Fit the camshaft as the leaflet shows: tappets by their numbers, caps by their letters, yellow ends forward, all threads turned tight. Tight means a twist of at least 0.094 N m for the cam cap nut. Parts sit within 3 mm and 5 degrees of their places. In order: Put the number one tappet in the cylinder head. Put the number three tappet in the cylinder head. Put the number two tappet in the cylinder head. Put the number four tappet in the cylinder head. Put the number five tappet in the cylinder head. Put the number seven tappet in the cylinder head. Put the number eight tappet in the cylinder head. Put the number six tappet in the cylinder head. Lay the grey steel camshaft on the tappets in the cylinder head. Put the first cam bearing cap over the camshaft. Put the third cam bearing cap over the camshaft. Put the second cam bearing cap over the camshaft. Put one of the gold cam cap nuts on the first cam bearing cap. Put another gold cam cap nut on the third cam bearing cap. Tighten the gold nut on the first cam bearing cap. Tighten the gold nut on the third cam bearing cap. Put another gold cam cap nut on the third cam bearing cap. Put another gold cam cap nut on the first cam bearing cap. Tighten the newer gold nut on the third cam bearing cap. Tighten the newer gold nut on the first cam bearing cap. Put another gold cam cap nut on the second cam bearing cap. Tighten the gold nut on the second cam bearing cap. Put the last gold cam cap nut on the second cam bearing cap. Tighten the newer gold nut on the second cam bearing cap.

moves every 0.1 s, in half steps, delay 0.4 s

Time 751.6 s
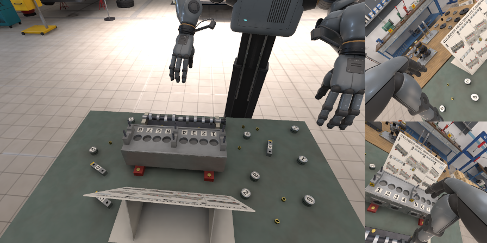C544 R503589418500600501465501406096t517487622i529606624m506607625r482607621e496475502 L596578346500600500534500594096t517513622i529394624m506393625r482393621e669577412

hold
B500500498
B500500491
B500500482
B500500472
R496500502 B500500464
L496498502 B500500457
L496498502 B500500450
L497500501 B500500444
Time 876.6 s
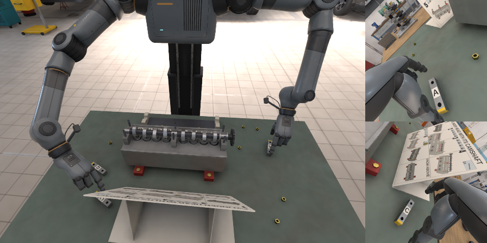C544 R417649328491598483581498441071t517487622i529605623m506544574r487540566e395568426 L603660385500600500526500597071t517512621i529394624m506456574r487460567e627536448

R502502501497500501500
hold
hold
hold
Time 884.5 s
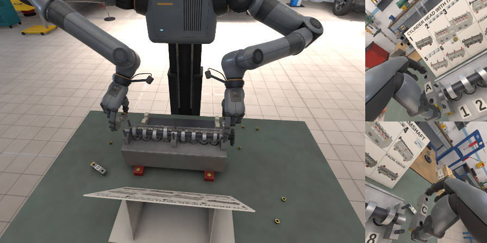C544 R438615380479598505467498406052t517500624i528593626m506545564r486543556e387515421 L541617371500600500498500600052t517500624i528406625m506455563r486458556e620560439

hold
Lt503478500i498522500
hold
hold
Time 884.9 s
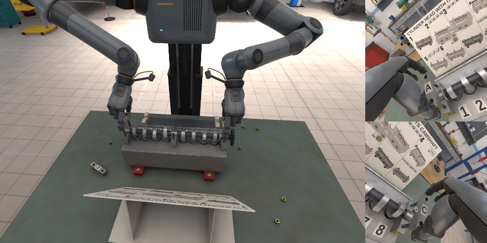C544 R441618381479598502479498402052t517500624i528593626m506545564r486543556e387516421 L541617371500600500498500600052t517500624i528406625m506455563r486458556e620560439

R501502498501502503500 L503504499498498499500
R500506500500502504500 L504508500
R500508500t504526500i497474499 L504510500
R498508499 L503510499
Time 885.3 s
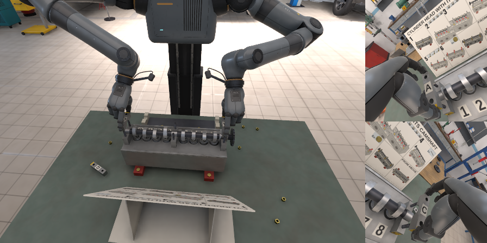C544 R441618381480598502480497402052t517500624i528593626m506545564r486543556e387516421 L541617371500600500498500600052t517500624i528406625m506455563r486458556e620560439

R498508499 L500508500
R500508500 L499506502
R502508501 L499506502
R499506502 L500508500
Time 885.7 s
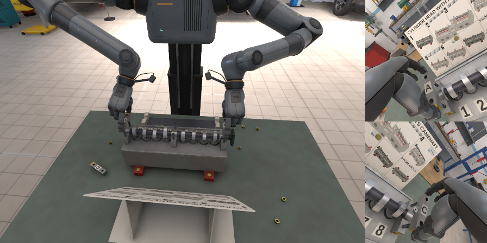C544 R441619381478597502479497402052t517500624i528593626m506545564r486543556e388517419 L542619371500600499497501600052t517500624i528406625m506455563r486458556e619560439

R499504502 Lt503479500i498521500
Ri497475500
hold
Li498520500
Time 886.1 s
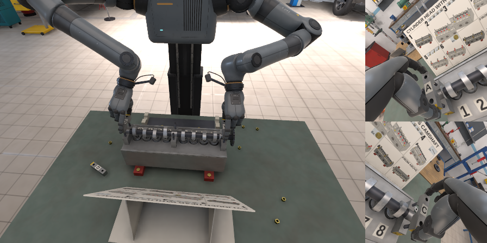C544 R441621381478597502479497402053t517500624i528593625m506545564r486543556e388519419 L541621371500600499497501600052t517500624i528406625m506455563r486458556e619561439

hold
Rt503527500i497473499 Lt503480501i498519501
L501498503t503481501
Li498518501
Lt502480500i498520500
Lt502477500i498523500
hold
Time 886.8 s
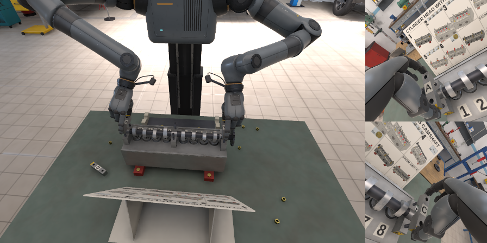C544 R441621381478597502479497402052t517500624i528593626m506545564r486543556e388519419 L542621371500600499497501600053t517500624i528406625m506455563r486458556e619561439

hold
R500508500 L500508500t503478500i498522500
R500516500 L500518500
R500522500 L500524500
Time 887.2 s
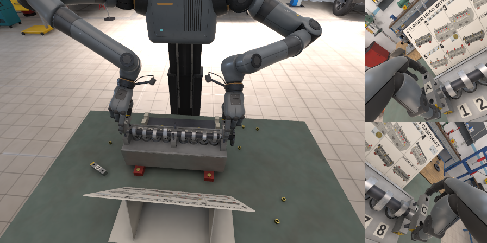C544 R441621381478597502479497402052t517500624i528593626m506545564r486543556e388519419 L542621371500600499497501600052t517500624i528406625m506455563r486458556e619561440

R500526500 L500524500t503479500i498521500
R500524500 L499522502
R500518500 L500518500
R500512500 L500512500t503480501i498520501
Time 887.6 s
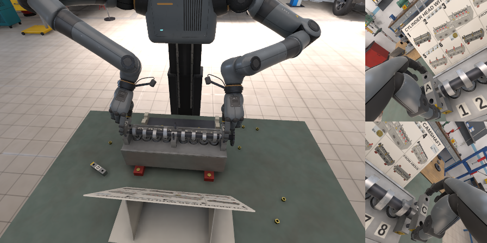C544 R441624381478597502479497402052t517500624i528593626m506545564r486543556e388520418 L542624371500600499497501600052t516500624i528406625m506455563r486458556e619562440

R500508500 L500508500
Lt503481501i498518501
Lt503479500i498521500
Lt503476500i498524500
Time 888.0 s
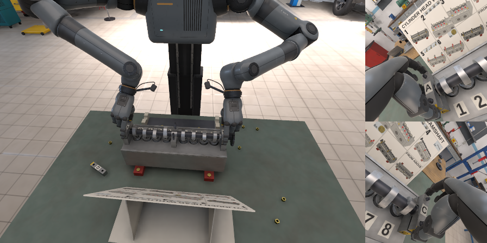C544 R441629381478597502479497402052t517500624i528593626m506545564r486543556e390524416 L542629371500600499497501600053t517500624i528406625m506455563r486458556e618564440

Lt503475500
Rt503520501i498480501 Lt502481501i498518501
Rt501507501i499493501 Lt501494501i500506501
R499500502t500499500i500501500 L500498500t500501500i500499500
Rt500499500i500501500 Lt500501500i500499500
R500500500t500499500i500501500 Lt500502500i500498500
R500498500t500498500i500502500 Lt500502500i500498500
Rt501495500i501505500m500500502r500499502 L500498500t500506500i500495500m500500502r500501502
Rt501490498i501508498m500499505r500499505 Lt501509498i501493499m500501506r500501505
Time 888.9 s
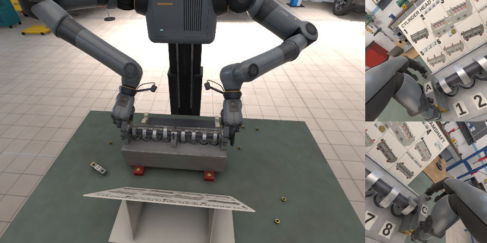C544 R441629381478597502479497402056t516498624i528595625m506545564r486543556e390524416 L542629371500600499497501600056t517502624i528404625m506455563r486458556e618564440

R500494500500502500500m500498507r500498506 L500494500m500502507r500501505
R498474499500506500500i500503499m500499507r500498506 L502476501t500505499i500497499m500501507r500501506
R493456496501516498500m500500506r500499505 L504458500m500500505r500501505e509482501
R469450482500542496500r500500504 L517446499m500499504r500501504e516466505
R442456465498566492500 L531444499
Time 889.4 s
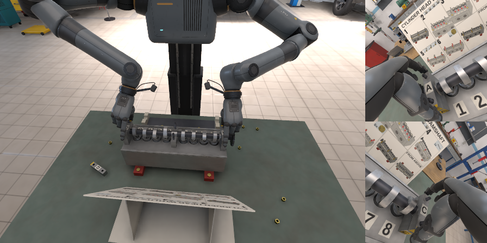C544 R441629381478597502479497402066t517490623i529602625m506544567r487542560e390524416 L542628371500600499497501600066t517509623i529397624m506456567r487459560e618564440

R419480452496578491500 L533460496502500501500r500500501
R409506446495582492500m500500501 L525482496r500500501
R411532447495584492500 L516496496
R419554452492586493500
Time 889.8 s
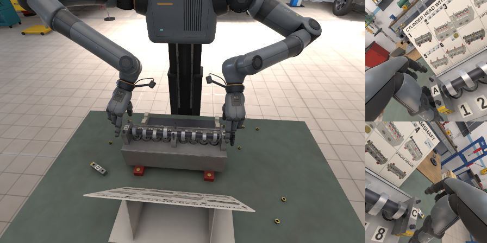C544 R436620379481598506457497410070t517487622i529604624m506543574r487540566e387519420 L544619371500600499497501600070t517513622i529395624m506456574r487460566e622556441

R435574461491586495500
R452590471492584498500
R467600481491582499500
R477602488490582501500
